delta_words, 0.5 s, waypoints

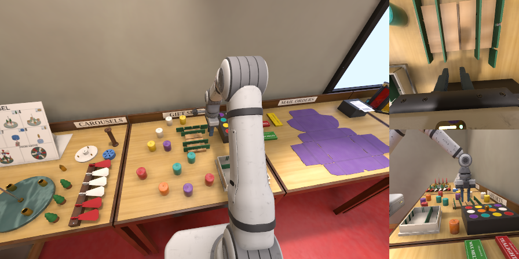R 87 633 638, 0 100 -2, -17 2 99, 24. Base. Camera 705, 0 69 72, 100 0 0

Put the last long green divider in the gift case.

R left 79 down 4 away 87 tipaway 0 B500500500
